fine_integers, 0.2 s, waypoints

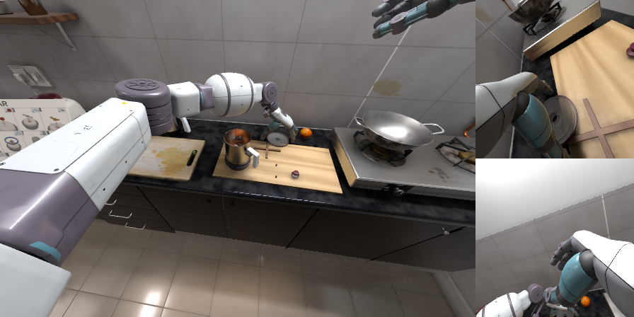R 681 -209 503, 31 76 -57, 95 -25 19, 51, tips 21 22 153, 34 94 155, 9 94 154. L 867 -79 24, 1 10 -100, -18 98 9, 119, tips 21 20 148, 30 -136 151, 6 -136 151. Base. Head 10 47. Camera 213 14 547, 67 12 -73, 17 -99 0
68118,-20893,50349,-18724,-15983,-11494,5139,2102,2204,15330,3368,9376,15466,903,9391,15421,86684,-7899,2389,-2846,31098,1475,11900,2135,1956,14822,2988,-13619,15059,578,-13635,15149,0,0,0,1730,8181

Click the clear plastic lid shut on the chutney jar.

68112,-20893,50352,-18721,-15982,-11496,5128,2111,2198,15260,3365,9382,15464,900,9397,15416,86689,-7930,2355,-2844,31087,1476,11900,2137,1866,14918,2985,-13266,15210,578,-13447,15251,-14,-1,3,1726,8173
